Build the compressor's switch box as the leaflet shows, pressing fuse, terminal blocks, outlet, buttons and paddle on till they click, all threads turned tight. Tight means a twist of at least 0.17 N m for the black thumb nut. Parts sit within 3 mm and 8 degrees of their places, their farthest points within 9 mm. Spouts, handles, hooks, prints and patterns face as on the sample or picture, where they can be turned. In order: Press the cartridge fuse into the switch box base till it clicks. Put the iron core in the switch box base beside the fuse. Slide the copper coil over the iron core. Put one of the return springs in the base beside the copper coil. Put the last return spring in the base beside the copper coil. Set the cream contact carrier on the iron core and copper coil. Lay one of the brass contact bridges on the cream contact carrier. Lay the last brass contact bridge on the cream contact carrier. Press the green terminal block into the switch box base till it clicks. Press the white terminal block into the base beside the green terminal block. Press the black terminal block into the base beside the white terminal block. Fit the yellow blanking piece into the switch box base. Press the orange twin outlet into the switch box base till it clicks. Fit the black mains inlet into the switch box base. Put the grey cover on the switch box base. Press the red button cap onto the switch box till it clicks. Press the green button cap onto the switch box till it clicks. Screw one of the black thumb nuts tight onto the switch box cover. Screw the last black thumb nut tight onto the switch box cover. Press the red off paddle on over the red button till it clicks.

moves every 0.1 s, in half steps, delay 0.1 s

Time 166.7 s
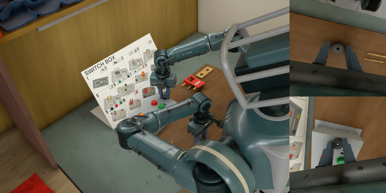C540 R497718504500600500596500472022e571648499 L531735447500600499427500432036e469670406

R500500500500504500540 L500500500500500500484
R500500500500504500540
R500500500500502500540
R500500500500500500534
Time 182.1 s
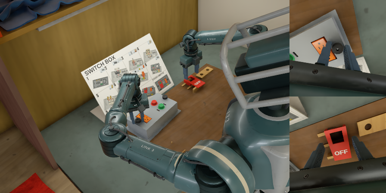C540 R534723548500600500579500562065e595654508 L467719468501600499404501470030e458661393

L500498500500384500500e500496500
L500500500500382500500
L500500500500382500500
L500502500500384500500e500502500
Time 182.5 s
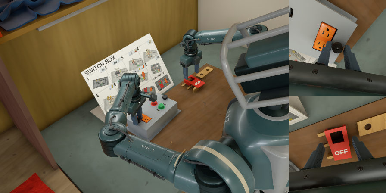C540 R534723548500600500579500562065e595654508 L467718468501600499463500407030e458661393

L500500500500382500500
L500500500500382500500e499496496
L500500500500384500500
L500498500501384501500
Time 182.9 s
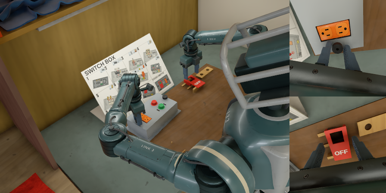C540 R534723548500600500579500562065e595654508 L467719468501600500549499413030e458661393

L500498500500390500500
L500500500500432500500e500494500
L500502500500476500500
L500500500
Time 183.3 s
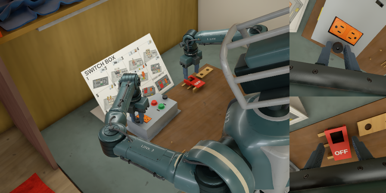C540 R534723548500600499579500562065e595654508 L467718468501600500591499459030e458661393

hold
L500500500500508500487
L500500500500550500500
L500500500500594500500
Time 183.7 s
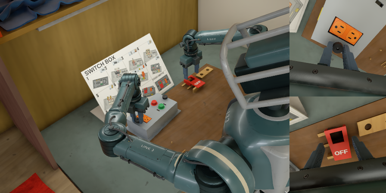C540 R534723548500600499579500562065e595654508 L467718468501600500589499454023e457661393

L500500500500614500500
L500500500500618500500e500496500
L500500500500618500490
L500502500500618500500
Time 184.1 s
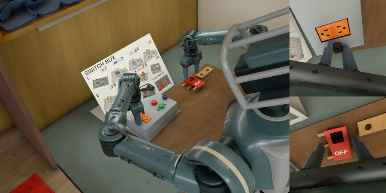C540 R534723548500600500579500562065e595654508 L466718468501600500523499403023e458661393

L500502500500616500500
L500502500500618500500e500494500
L501502499500618500500
L501502499500618500500
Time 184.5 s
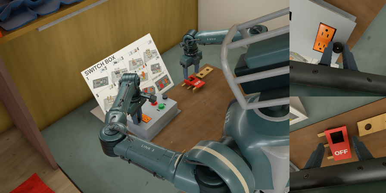C540 R534723548500600500579500562065e595654508 L467718468501600500430500429023e458661393

L500502497500616500500
L500502497500616500500
L500502497500618500500e499494499
L499502499500616500500
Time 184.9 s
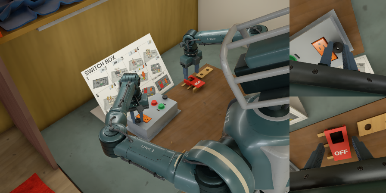C540 R534723548500600499579500562065e595654508 L467718468501600500400501499023e458662393

L499502499500618500500
L499502499500618500500
L499502499500618500500
L499502499500616500500e499496496
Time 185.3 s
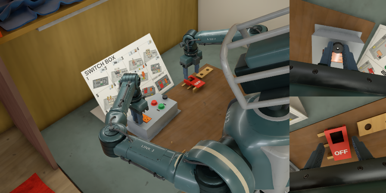C540 R534723548500600499579500562065e595654508 L467718468501600500446501584023e458662393

L499502499500616500500
L499502499500616500500
L499502499500616500500
L499502499500616500500e499496499
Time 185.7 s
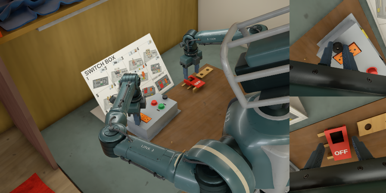C540 R534723548500600500579500562065e595654508 L467718468501600500521500598023e458662393

L499502499500618500500
L499502499500618500500
L499502499500618500500
L500502500500610500500e500494500
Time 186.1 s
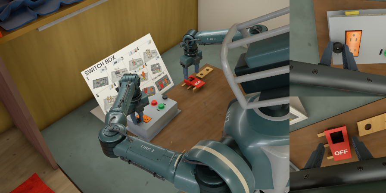C540 R534723548500600499579500562065e595654508 L467718468501600500589499545023e457662393

L500502500500566500500
L500502500500522500500
hold
hold
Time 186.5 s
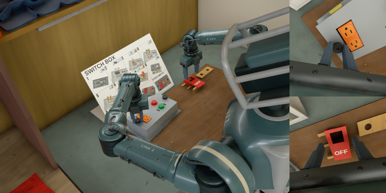C540 R534723548500600500579500562065e595654508 L467719468501600500600499505023e457661393

R499512501 L500502500500450500510
R496524501501498499500 L500502500500400500507
R496534501 L500500500500384500500
R499536501500498500500 L500498500500384500500e500498500
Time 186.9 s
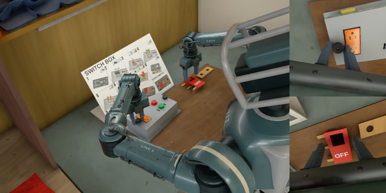C540 R533727548501600500578499562065e594655508 L467719467501600500586499551030e457662393

R499530501 L500498500500382500500
R500520500 L500498503500384500500
R500510500 L500500500500382500500e500498500
R500504500 L500500500500382500500
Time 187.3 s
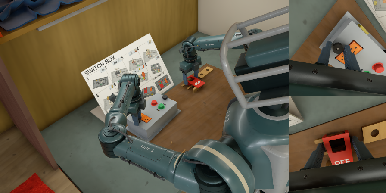C540 R533732549501600500578500563065e593658508 L467719468501600500503500600030e458662393

L500500500500382500500
L500500500500384500500e500498500
L500500500500384500500
L500498500500382500500e500496500
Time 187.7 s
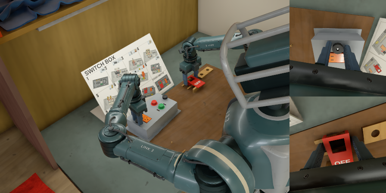C540 R533733549501600500578499563065e593659508 L466719468501600500432501573030e457662393

L500500500500382500500
L500500500500382500500
L501500501500382500500e501498504
L500500500500384500500
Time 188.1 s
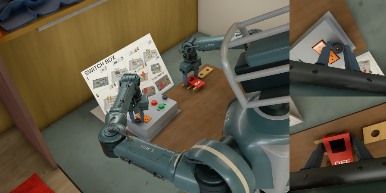C540 R533733549501600500578499563065e593658508 L467719468501600500400501492030e458662393

L500498500500384500500
L500500500500382500500e500496500
L500500500500384500500
L500500500500382500500
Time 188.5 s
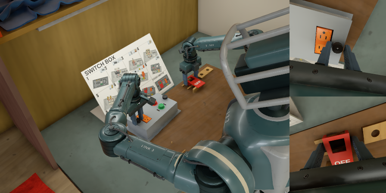C540 R533733549501600500578499563065e593659508 L467718468501600499443500418030e458661393

L500500500500382500500e500498500
L500500500500382500500
L500500500501384501500
L500500500500382500500e500502500
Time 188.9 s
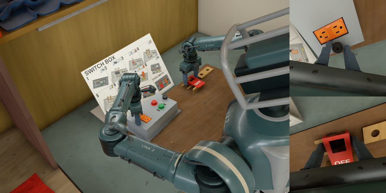C540 R533733549501600500578500563065e593659508 L467718468501600499539499408030e458661393

L500500500500384500500
L500500500500392500500e499496496
L500500500500432500500
L500498500500476500500
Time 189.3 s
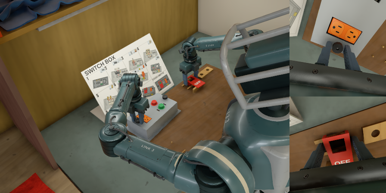C540 R533733549501600500578499563065e593659508 L466718468501600499591499458030e458661393

hold
hold
L500502500500550500487
L500502500500600500500
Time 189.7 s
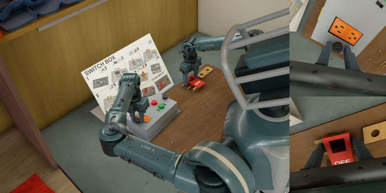C540 R533733549501600500578500563065e593659508 L467718468501600499589499455028e458661393

L500500500500616500500e500498500
L500500500500616500500
L500502500500616500500
L500502500500618500490
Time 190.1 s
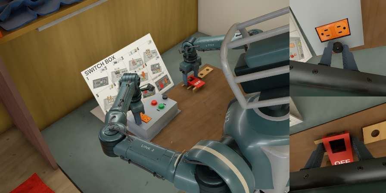C540 R533733549501600500578500563065e593659508 L467718468501600499523499403023e458661393

L500502500500618500500e499496496
L500502500500618500500
L500502500500616500500
L500502500500618500500
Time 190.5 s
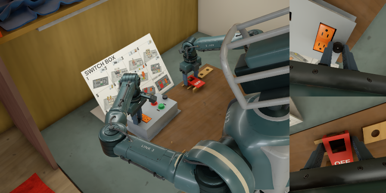C540 R533733549501600500578500563065e593659508 L467718468501600500438500421023e458661393

L500502500500618500500e500500500
L499502499499616499500
L499502499500618500500
L499502499500616500500e499498499
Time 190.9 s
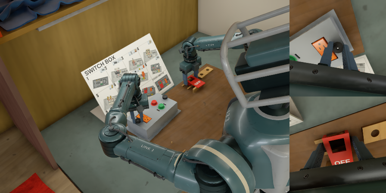C540 R533733549501600500578500563065e593658508 L467718468501600500400501500023e458662393

L499502499500616500500
L499502499500618500500
L499502499500616500500e500496503
L499502499499618501500
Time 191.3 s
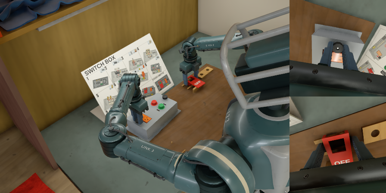C540 R533733549501600500578500563065e593659508 L467718468501600500436501577023e457662393

L499502499499618501500
L499502499500612500500
L500500500500500500500
hold
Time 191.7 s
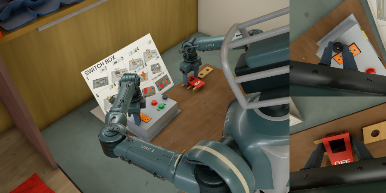C540 R533733549501600500578500563065e593659508 L467718468501600500506500600023e458662393

hold
hold
hold
L500500500500502500500
L500500500500526500500
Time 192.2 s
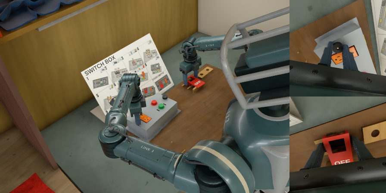C540 R533733549501600500578500563065e593659508 L467718468501600500487500599023e458662393

L500500500500546500500e500496500
L500500500500536500500
L500500500500516500500
hold
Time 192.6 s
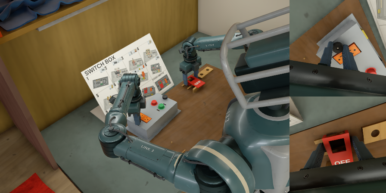C540 R533733549501600500578500563065e593659508 L467718468501600500508500600023e458662393

hold
R500500500500500500481 L500500500500504500510
L500500500500502500506
L500500500500502500500
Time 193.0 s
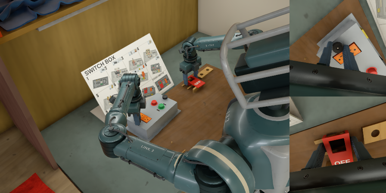C540 R533733549501600500578500563057e593659508 L467718468501600500510500600029e458662393

hold
hold
hold
R500488500500500500490 L500488500
R500468500 L497466500
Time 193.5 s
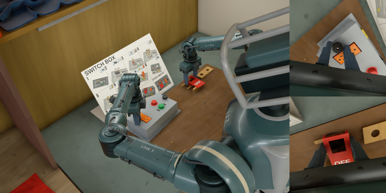C540 R533733549501600500578500563053e593659508 L467718468501600500510500599029e458662393

R496450493500488500500 L483450497500494500500
R487440482500472500500 L460446495500486500500
R481442473500458500500 L442454494500480500500
R478452468499448499500 L435472492500476500500
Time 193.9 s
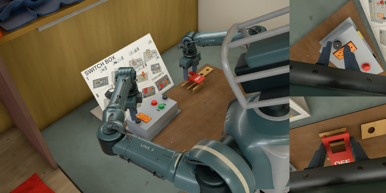C540 R532723547500600500571500570053e594654508 L462709467501600500505500600029e457658392

R476462465499442499500 L442488494500480500500e497488492
R474470464500440500500 L458502495500486500500
R474474464499440501500 L476506496499492501500
R475478462499440501500
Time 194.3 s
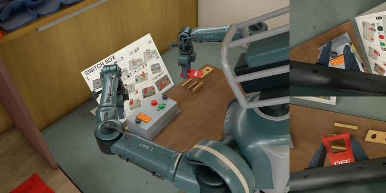C540 R527714539501600500535499594053e593650507 L450705466502600500491500600029e456655391

R475482462500440500500
R474484464500442500500
R474486464500440500500
R474488464500440500500
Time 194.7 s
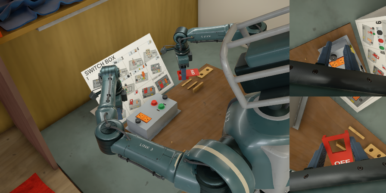C540 R521710531500600500490500599053e591648507 L449706466501600500489500599029e456656391

R474488464499440499500
R475490462499440499500
R475492462500440500500e480494495
R474492464500440500500e480488492
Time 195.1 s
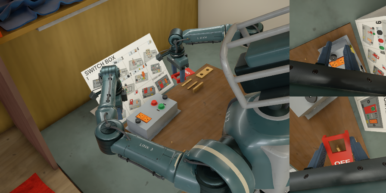C540 R514707522501600500441500581053e587647505 L449706466501600500489500599029e456656391

R474494464499440501500e482494493
R474494464499440501500
R475496462500440500500
R474498464500440500500
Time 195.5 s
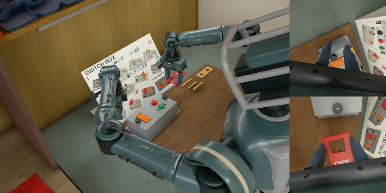C540 R509706515500600500414500551053e583646504 L449706466501600500490500599029e456656391

R474500464500440500500
R474500464500440500500
R475500462500440500500
R477502464500440500500
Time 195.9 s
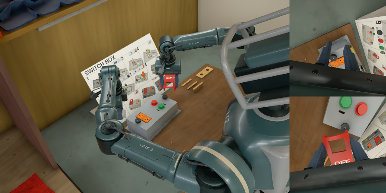C540 R503705507500600500400500507053e578647503 L449706466501600500490500599029e456656391

R474506464500440500500
R473508462500438500500
R474510464500440500500
R476514465500442500500
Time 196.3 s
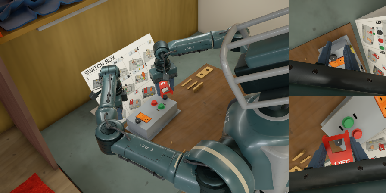C540 R498706498501600500408501461053e572648500 L449706466501600500490500599029e456656391

R478520468499448501500
R481526473499458501500
R488530483500474500500e487508493
R496532493500488500500
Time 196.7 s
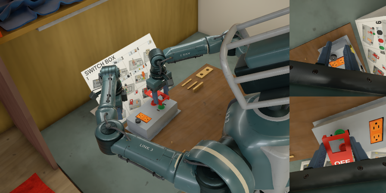C540 R493711491500600500430500429053e567651498 L449706466501600500490500599029e456656391

R500524500
hold
R500502500
hold
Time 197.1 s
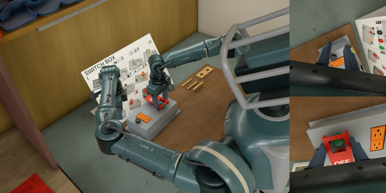C540 R492716491500600500434500425053e567653498 L449706466501600500490500599029e456656391

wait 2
R501502499500502500500
R500504497
R501506499
R500514500
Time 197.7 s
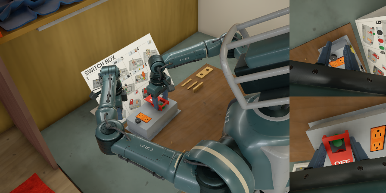C540 R492716490500600500433500426053e566653498 L449706466501600500489500599029e456656391

R500522500
R500524500
R501530499
R501542499
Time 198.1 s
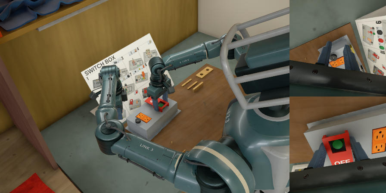C540 R492718490500600500433500426053e566654498 L450706465501600500490500599029e456656391

R501552499
R501554499
R500550500
R500538500
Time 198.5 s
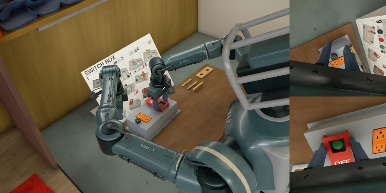C540 R492719490500600500433500426053e566655497 L450705465501600500490500599029e456656391

R500526500
R500514500
R500504500 L497500503
R500502500
